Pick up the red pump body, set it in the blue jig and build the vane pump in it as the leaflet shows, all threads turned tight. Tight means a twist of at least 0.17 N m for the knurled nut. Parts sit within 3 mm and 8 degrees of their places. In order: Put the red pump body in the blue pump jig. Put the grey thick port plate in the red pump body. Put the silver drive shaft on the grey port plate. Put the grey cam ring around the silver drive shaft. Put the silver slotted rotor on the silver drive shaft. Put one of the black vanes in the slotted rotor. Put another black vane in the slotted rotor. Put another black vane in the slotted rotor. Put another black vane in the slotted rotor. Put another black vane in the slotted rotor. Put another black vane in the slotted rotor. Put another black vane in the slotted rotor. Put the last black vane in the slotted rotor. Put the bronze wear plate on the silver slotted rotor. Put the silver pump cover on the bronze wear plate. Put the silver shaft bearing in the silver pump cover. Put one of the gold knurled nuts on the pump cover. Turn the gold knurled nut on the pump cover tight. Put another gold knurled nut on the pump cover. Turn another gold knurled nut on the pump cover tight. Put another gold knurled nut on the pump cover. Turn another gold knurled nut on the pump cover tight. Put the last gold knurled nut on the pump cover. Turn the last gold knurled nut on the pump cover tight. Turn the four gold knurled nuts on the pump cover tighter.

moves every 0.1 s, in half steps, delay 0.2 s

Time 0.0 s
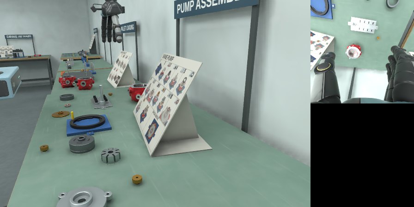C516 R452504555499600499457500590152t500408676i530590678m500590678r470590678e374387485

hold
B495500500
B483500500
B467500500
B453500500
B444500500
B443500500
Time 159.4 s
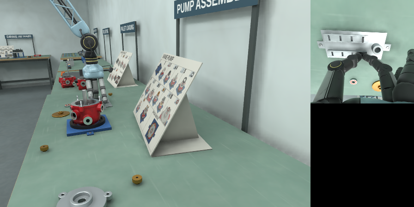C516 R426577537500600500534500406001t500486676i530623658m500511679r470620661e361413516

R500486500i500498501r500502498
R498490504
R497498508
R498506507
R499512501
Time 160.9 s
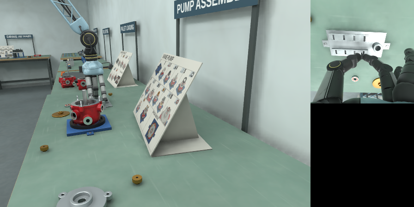C516 R426573538500600500534500406001t500485676i530618662m500510678r470616664e359411516

R506470495500502500500i500496503m500497499r500502498
R518448478500508500500i500496503r500502498
R535430455499518501500i500496503r500503498
R549426429499528501500i500496503
R556428410499534501500r500503497
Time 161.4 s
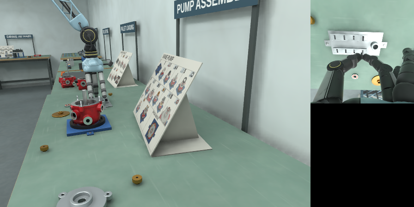C516 R427567537500600500532500405001t500486675i530615665m500510678r470614666e357409513

R554436393499538501500
R549444384496540501500
R541452378496542501500
R533458374497542500500
R522466368497540500500
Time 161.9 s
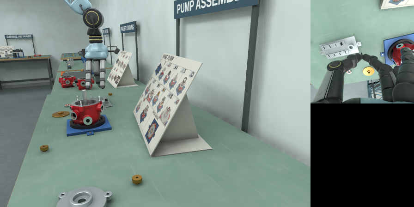C516 R440550513499600499503499400001t500486675i530611667m500510678r470612668e356402503

R512470366497540500500
R499478370496538501500
R489486373496534501500
R483498391497524500500
R483512421497514500500
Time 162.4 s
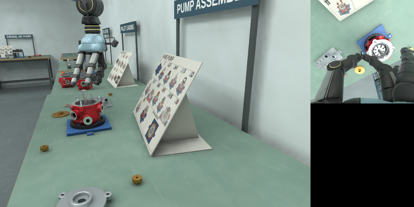C516 R444542481499600498468497405001t500486675i530611667m500510678r470611668e357398493

R488528454497506500500
R494544481
R499544496
R500530500
R500514503
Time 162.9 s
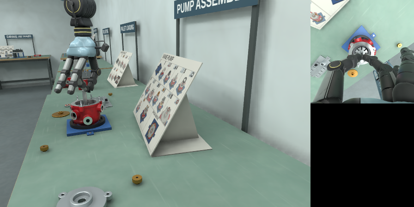C516 R440546463498600497456496410001t500486675i530611667m500510678r470611668e360398488

hold
hold
hold
hold
hold
hold
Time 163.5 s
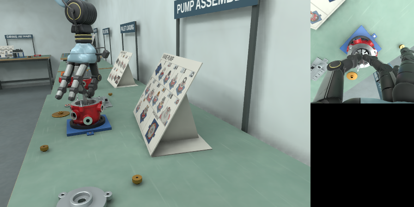C516 R440550463498600496456496410001t500486675i530611667m500510678r470611668e362400490

hold
R500510500496500501500
R500520500490502504500
R501530501
R501532501
R500528497
R500524500500500500500
R499514501
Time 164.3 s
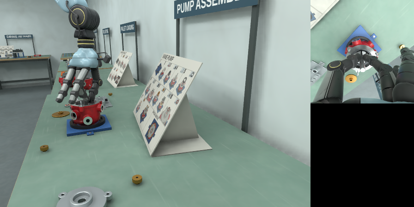C516 R440555463496600492456491411001t500486675i530611667m500510678r470611668e366404494

hold
hold
hold
hold
R500500500t500501500m500499500r500503498
